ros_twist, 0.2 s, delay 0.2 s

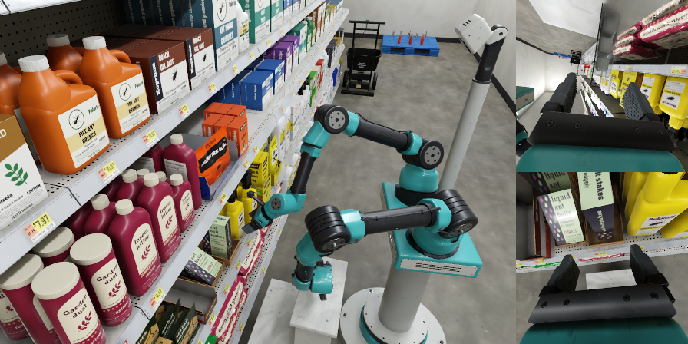R 727 115 225, 72 -10 -69, -13 -99 0, 82. L 432 155 57, 7 -86 -50, 100 9 0, 75. Camera 492 1219 1212, 15 -83 -54, -99 -17 -1

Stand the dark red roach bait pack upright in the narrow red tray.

right_twist: {linear: {x: 0.000, y: 0.000, z: 0.000}, angular: {x: 0.00, y: 0.00, z: 0.00}}
right_gripper: {position: 0.082}
left_twist: {linear: {x: 0.012, y: -0.101, z: -0.051}, angular: {x: 0.00, y: 0.00, z: 0.00}}
left_gripper: {position: 0.075}
